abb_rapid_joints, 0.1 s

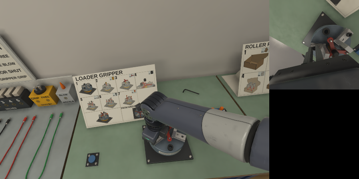R joints -41 32 82 0 66 167, 409 303 131, 0 -1 -100, 81 -58 0, 12. Torso joints 524. Base. Camera 173 343 683, 69 4 -72, -4 -99 -10
MoveAbsJ [-41.0,32.4,82.3,-0.2,65.5,166.5], vmax, fine, tool0;
g_MoveTo 12.1;
Set_torso [524.2];
Set_base [0.0,0.0,0.0];

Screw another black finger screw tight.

MoveAbsJ [-41.0,32.4,82.2,-0.2,65.7,166.6], vmax, fine, tool0;
g_MoveTo 27.5;
Set_base [0.1,0.1,0.0];
